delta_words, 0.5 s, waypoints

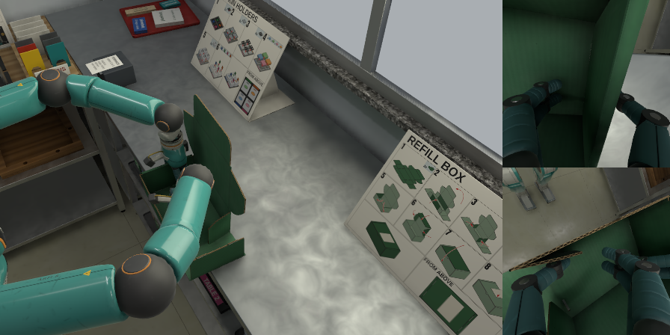R -194 886 686, -33 90 30, -10 -35 93, 47, tips 0 -33 145, 12 31 147, -12 31 147. L -216 926 853, -5 100 5, -54 -7 84, 72, tips 0 45 145, 12 -43 147, -12 -45 146. Base. Camera 948, 0 72 70, 100 0 0

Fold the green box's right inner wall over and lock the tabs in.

R right 55 near 40 tipaway 2 ccw 15 tipright 24 open 1t500500500i500500500m500500500 L left 3 down 13 away 1 tipaway 1 tipleft 1 open 4t500500500i500499500m500492502 B500500500
